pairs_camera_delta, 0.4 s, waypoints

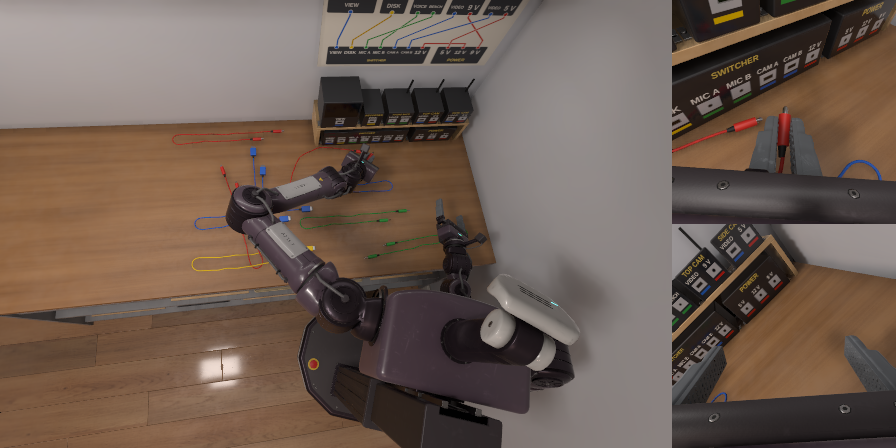R 385 -43 1195, 8 -81 58, 74 44 51, 110. L 116 -232 1232, 39 -47 79, 83 55 -8, 11. Base. Camera 1149, 12 -32 -94

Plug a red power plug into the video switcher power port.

R: position x=+1 y=+0 z=+0 rotation rx=+0.0 ry=-0.1 rz=+0.0 | L: position x=+96 y=-10 z=+16 rotation rx=-2.0 ry=-10.8 rz=-25.4 grip=-11 | base forward=+0 left=+0 turn_left=+0.0
